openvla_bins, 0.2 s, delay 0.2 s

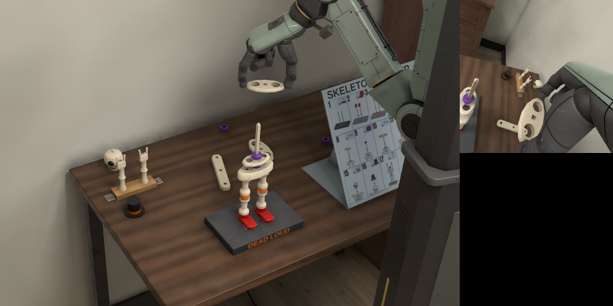R 83 -163 1720, -3 79 61, -100 -2 -1, 54, tips 19 8 149, 20 108 150, 8 54 76, -13 51 67. Base. Camera 1216, 3 -80 -60

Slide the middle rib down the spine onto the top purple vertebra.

124 141 108 129 105 112 87 128 128 128 128 128 128 128 128 128 128 128 128 128 128 128
